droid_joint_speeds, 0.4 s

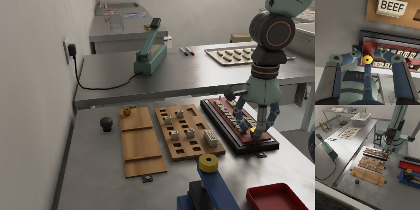R joints 2 7 143 1 23 102, 274 -11 50, -1 0 -100, -27 -96 0, 36, tips 0 -26 146, 23 13 147, -23 13 146. Torso joints 289. Base. Camera 560 527 420, -6 -89 -46, -100 8 -3

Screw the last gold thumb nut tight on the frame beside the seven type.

[0.00, -0.12, -0.02, -0.01, 0.14, 0.01, 0.74, 0.000, 0.000, 0.000, 0.000, 0.000, 0.000, 0.000, 0.000, 0.000, 0.000, 0.000, 0.000, 0.000]
